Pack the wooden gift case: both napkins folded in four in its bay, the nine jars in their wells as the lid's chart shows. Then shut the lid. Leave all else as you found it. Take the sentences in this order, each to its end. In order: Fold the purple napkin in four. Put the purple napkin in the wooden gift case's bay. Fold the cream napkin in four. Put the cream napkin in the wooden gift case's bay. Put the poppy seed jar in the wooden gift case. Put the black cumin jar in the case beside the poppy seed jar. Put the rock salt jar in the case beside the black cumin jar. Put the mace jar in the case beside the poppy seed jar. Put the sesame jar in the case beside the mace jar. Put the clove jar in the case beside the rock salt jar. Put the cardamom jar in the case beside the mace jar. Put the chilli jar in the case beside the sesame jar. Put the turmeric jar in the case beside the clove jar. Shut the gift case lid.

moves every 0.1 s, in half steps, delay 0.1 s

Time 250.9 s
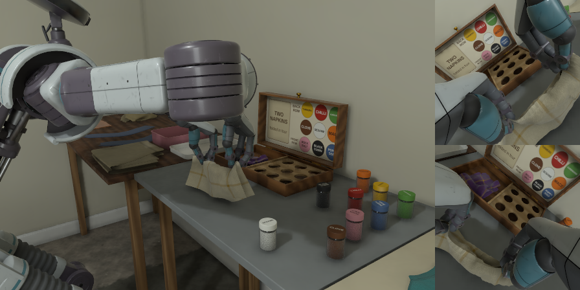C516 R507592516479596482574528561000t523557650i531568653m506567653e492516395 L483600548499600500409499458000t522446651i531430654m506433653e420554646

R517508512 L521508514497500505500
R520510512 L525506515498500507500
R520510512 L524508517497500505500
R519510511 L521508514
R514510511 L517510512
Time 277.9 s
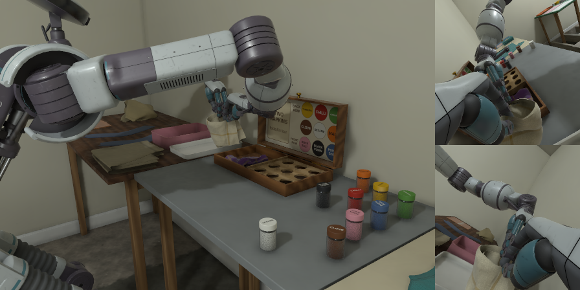C516 R508582628468575558464434566000t522557650i531568653m506568653e520510483 L497581646510598485447518583000t522447651i528429654m506434652e371540675

R509534518500498500500e507550515 L508534517e502506499
R509534514500498500500e506552508 L509534514500498500500e506516498
R506522508e504536505 L505520506e503518497
L501506502
L500498500502498499500
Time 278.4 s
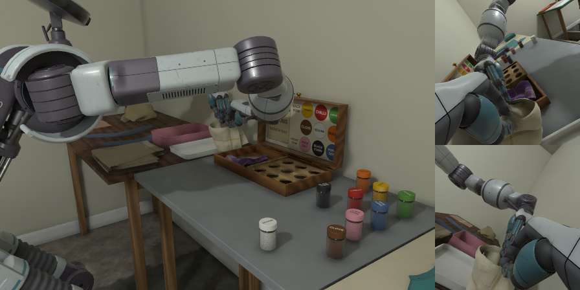C516 R510588631467575558463434565000t522557650i531568653m506568653e521519486 L499587649510598485446518582000t522447651i528429654m506434652e372543674

R497500497
hold
hold
hold
hold
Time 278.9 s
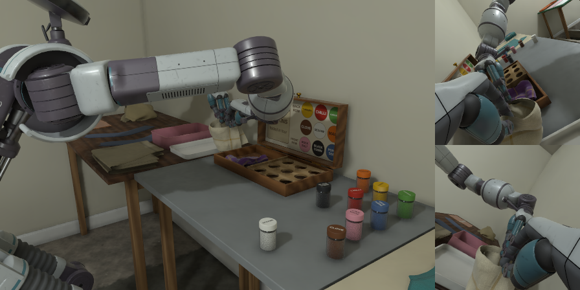C516 R510588631467575558463434565000t522557650i531568653m506568653e521519485 L499588649510598486445517582000t522447651i528429654m506434652e372543674

hold
hold
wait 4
R502508496 L502508496
R505514491 L505516491
R510518487 L508520488
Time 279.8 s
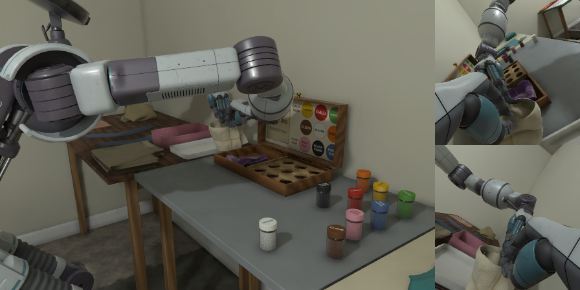C516 R510589631467575558463434565000t522557650i531568653m506568653e521519485 L499588648510598486445517582000t522447651i528429654m506434652e372544674

R511514486 L511516486
R513510481 L513512481
R514506479 L514506479
R515506475 L515504475
R519506472 L519504472
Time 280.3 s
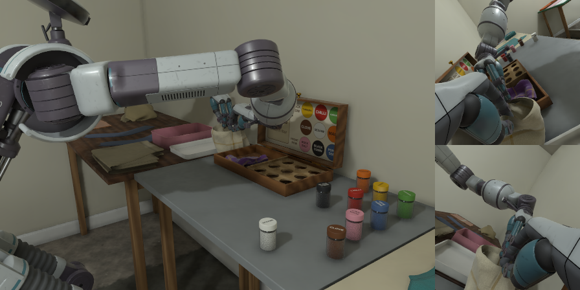C516 R513592626467575558463433565000t522557650i531568653m506568653e521521481 L502592644510598486445517582000t522447651i528429654m506434652e375546673

R521506472 L520504471e519496495
R520506474 L520504474e522494495
R517510473 L520504474
R515514475 L517506473
R517520476 L515506475
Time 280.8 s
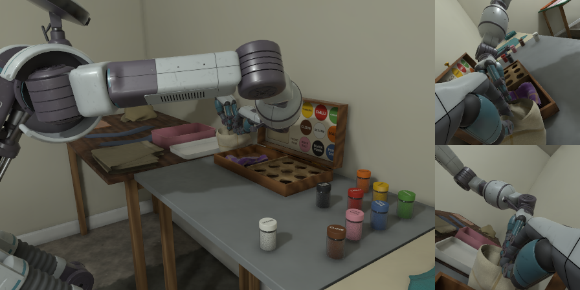C516 R518594619467575558463433565000t522557650i531568653m506568653e522522476 L507593636510598486445517582000t522447651i528429654m506434652e380546671

R517522476 L515508477
R517524476 L518508478
R517524476 L517508476
R515524475 L517508476
R517522476 L515510477e518498493
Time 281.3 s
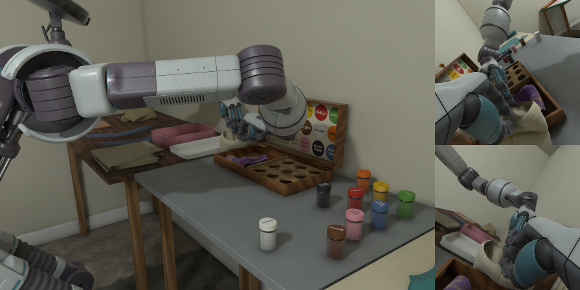C516 R522600613467575558463433565000t522557650i531568653m506568653e522524474 L511595631510598486445517582000t522447651i528429654m506434652e384547670

R515522477 L517510476
R515522477 L517510476
R515524477 L515514477
R515522477 L514512479
R514520479 L514512479
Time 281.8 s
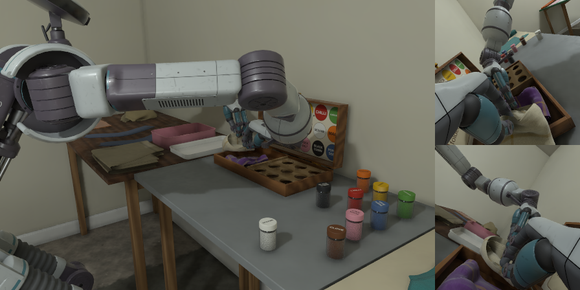C516 R527606606467575558463433565000t522557650i531568653m506568653e522528471 L516598624510598486445517582000t522447651i528429654m506434652e389549667

R514518479 L514512479
R514516479 L515512480
R514514479 L515512480e519500492
R513512481 L513512481
R513512481 L512510483
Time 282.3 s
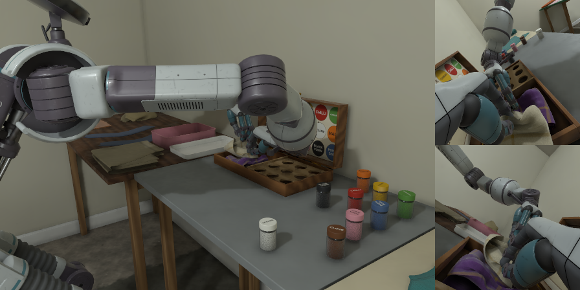C516 R530610601467575558463433565000t522557650i531568653m506568653e522530469 L519601619510598486445517582000t522447651i528429654m506434652e392550665

R512510483 L510510484
R510508484 L510508484
R509506485 L510508484
R508506488 L509506485
R505504493 L507504492
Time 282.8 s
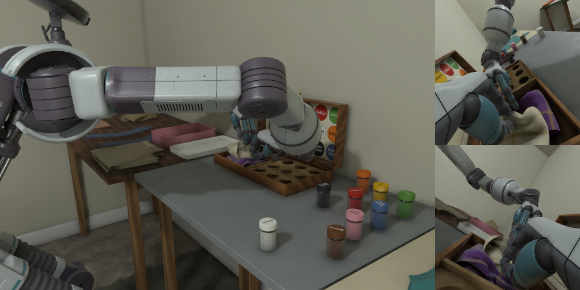C516 R533613596467575558463433565000t522557650i531568653m506568653e522531467 L523604614510598486445517582000t522447651i528429654m506434652e396551663

hold
R500500500
hold
hold
hold
